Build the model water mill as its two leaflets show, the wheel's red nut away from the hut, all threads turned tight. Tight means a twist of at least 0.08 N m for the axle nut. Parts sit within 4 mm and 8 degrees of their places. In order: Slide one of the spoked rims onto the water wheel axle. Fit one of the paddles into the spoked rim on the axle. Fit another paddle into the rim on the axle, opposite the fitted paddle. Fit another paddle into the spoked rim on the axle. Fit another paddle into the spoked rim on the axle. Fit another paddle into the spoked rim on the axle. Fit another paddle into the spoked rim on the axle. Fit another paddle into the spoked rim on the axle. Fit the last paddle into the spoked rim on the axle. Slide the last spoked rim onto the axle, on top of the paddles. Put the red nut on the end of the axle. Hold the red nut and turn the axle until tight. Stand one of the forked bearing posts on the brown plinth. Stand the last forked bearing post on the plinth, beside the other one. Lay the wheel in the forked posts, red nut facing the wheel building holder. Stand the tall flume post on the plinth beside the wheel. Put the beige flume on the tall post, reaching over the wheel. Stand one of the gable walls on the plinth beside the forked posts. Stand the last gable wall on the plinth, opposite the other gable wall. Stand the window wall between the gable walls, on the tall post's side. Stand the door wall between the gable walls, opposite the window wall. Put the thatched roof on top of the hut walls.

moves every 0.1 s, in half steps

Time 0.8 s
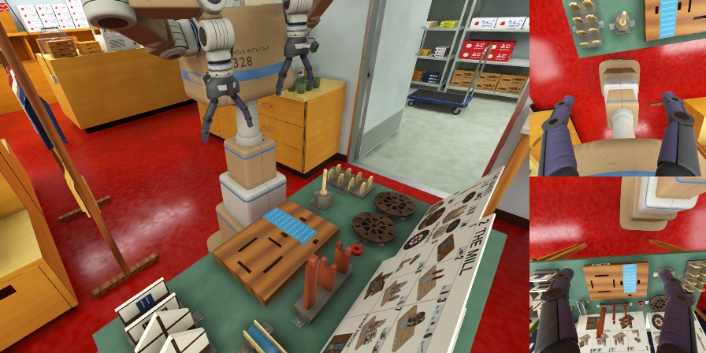C533 R472571422500600500578500562126t500426646i500574647e423494408 L525556471500600500422500438126t500575646i500426647e562477510

Le502500492
hold
hold
hold
L500496504
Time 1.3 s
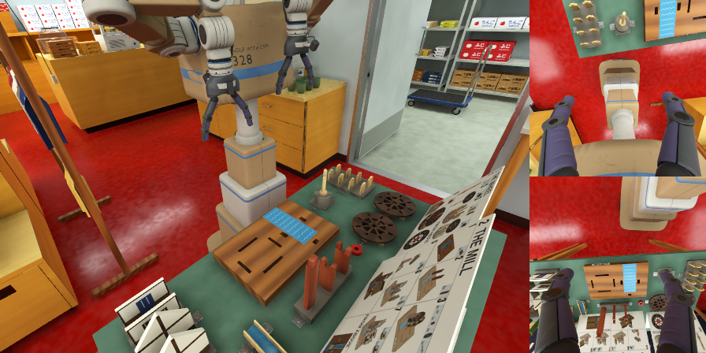C533 R472571422500600500578500562126t500426646i500574647e423492408 L524556471500600500422500438126t500575646i500426647e562477509

R497492501 L509500509498492499500
R494480495e487482507 L529506518498476499500e524490519
R488464485e478466516 L549510528497452501500e537478537
R484452474e469456520 L562512537497426501500e546478545
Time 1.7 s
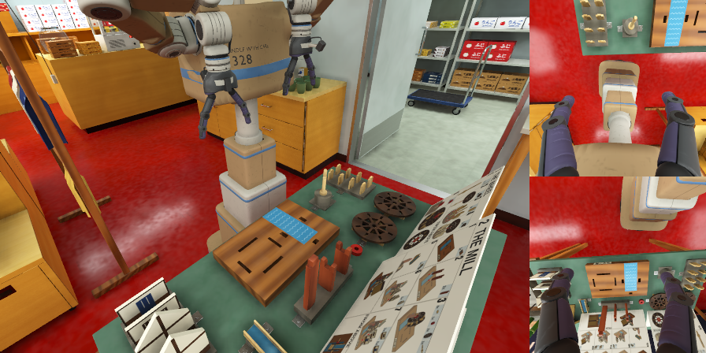C533 R471568420500600500578500562126t500426646i500574647e420488410 L530557474501600499434500425126t500575646i500426647e567475513

R482452470e470458523 L564512541497408501500e548486546
R484460475e480464521 L563510540497400501500e546496542
R490472485e489474517 L558508540499396502500e547506539
R496484495 L556506539499394502500e547514536
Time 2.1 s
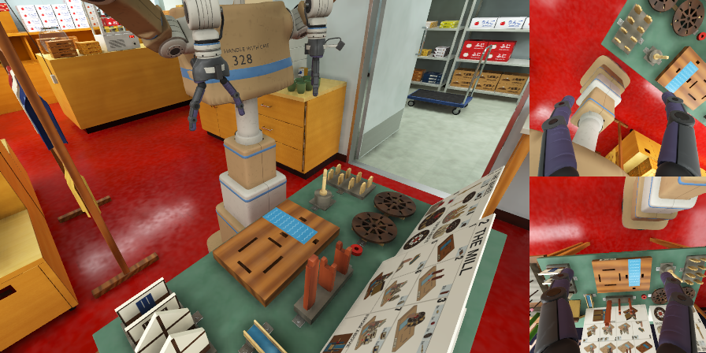C533 R468560414500600501578499562126t500426646i500574647e415481414 L543560481501600497498497400126t500575646i500426647e577474522

L556506539500396500500e539504538
L556504539500396500500e531498544
L555502538499396502500e533502545
L555500538499394502500
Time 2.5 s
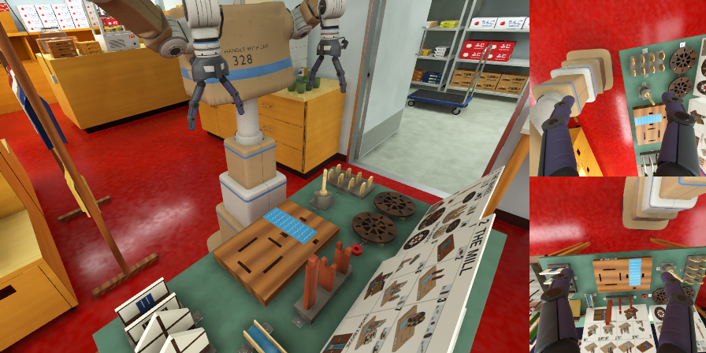C533 R468559414500600500578500562126t500426646i500574647e415481414 L555562488501600497567497426126t500575646i500426647e585475532

L555500541499396502500e529502547
L555500541499398502500e524498553
L559496542499396502500e525502556
L562494546501398503500e524506558
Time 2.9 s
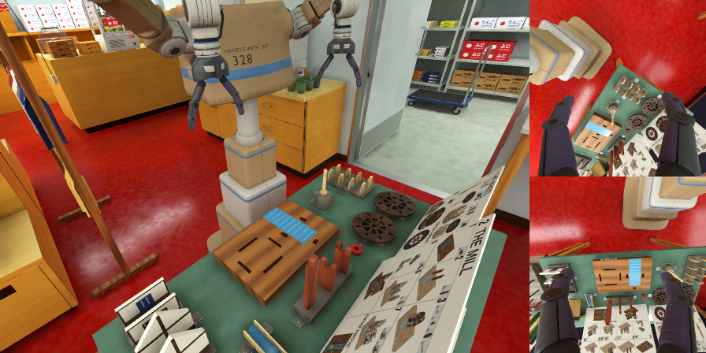C533 R468559414500600500578500562126t500426646i500574647e415480414 L567562496501600497600498492126t500575646i500426647e592475543

L571490553501398503500e518500568
L579488560501406503500e519506576
L579486560502424501500e517512570
L568490552504454502500e508506554
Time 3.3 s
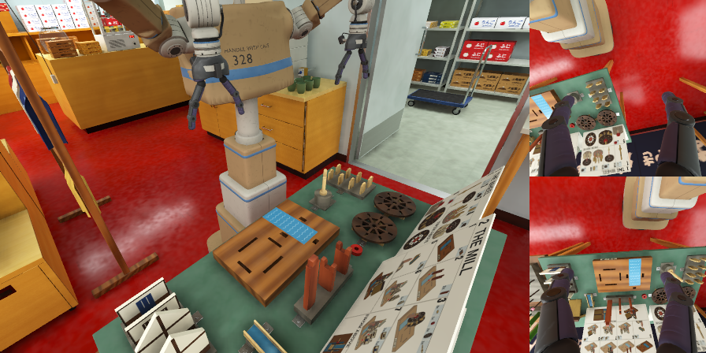C533 R468559414500600500578500562126t500426646i500574647e415480414 L583560507500600498583501556126t500575646i500426647e596477559

L545494535503480499500e497496532
L519494515e494492511
L503496504501500498500
hold
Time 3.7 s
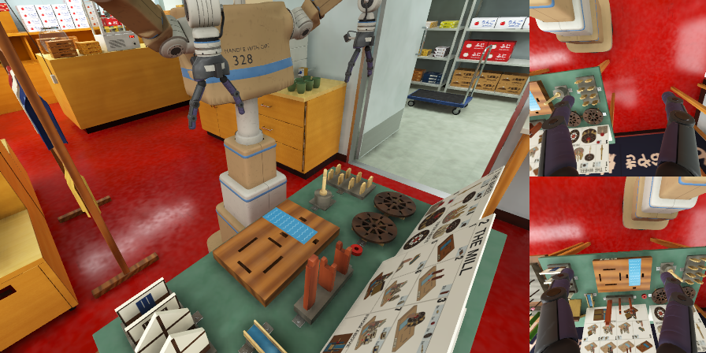C533 R468559414500600500578500562126t500426646i500574647e415480414 L589559512500600499578501563126t500575646i500426647e596476564

hold
hold
hold
R496496503 L496496503
R496496503 L496494503
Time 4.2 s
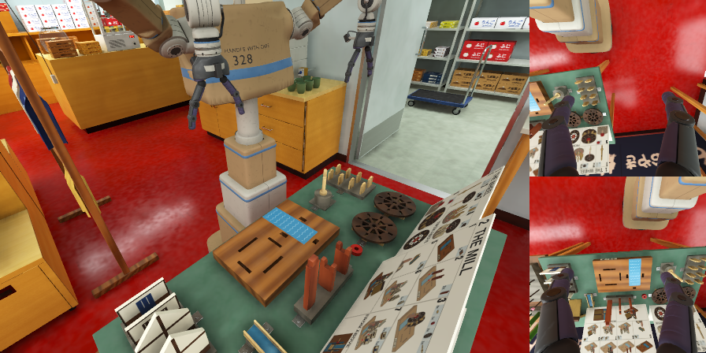C533 R468559414500600500578500562126t500426646i500574647e415480414 L589559512500600500578500563126t500575646i500426647e596476564

R498496504
hold
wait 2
Rt500496498i500504498
Rt500487492i500514493
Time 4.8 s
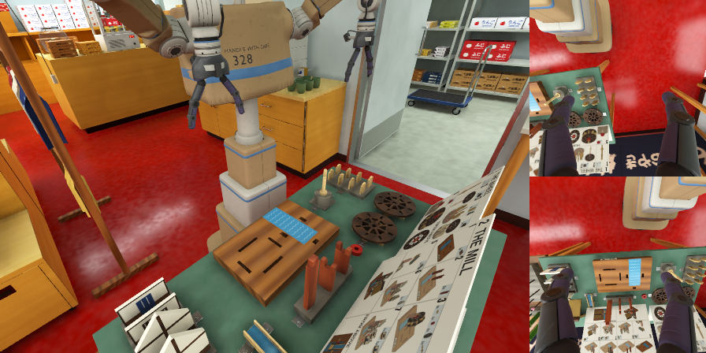C533 R468559415500600500578500562126t500425646i500574646e415480414 L589559512500600500578500563126t500575646i500426647e596476564

Rt500479486i500522487
Rt500478483i500523484
Ri500516488
hold
